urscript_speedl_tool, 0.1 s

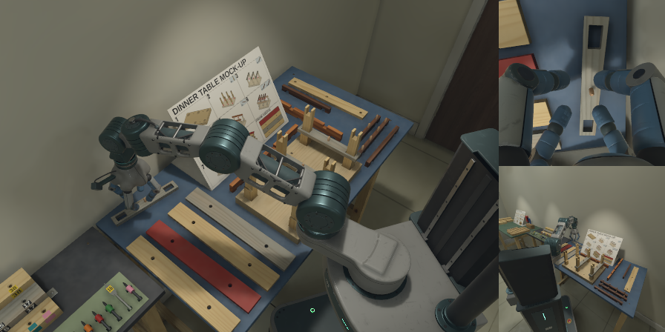R -335 980 713, -3 100 1, 5 -1 100, 46, tips 0 -32 158, 32 0 157, 0 32 158, -32 0 157. Base. Camera 1881, 0 76 65, 100 0 0

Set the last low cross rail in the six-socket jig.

speedl(in_tool([-0.007, 0.062, 0.106, 0.04, -0.06, 0.10]), a=5)
rq_move(182)
set_thumb([0.000, 0.000, 0.000])
set_index([0.000, 0.000, 0.000])
set_middle([0.000, 0.000, 0.000])
set_ring([0.000, 0.000, 0.000])
set_base([0.000, 0.000, 0.00])
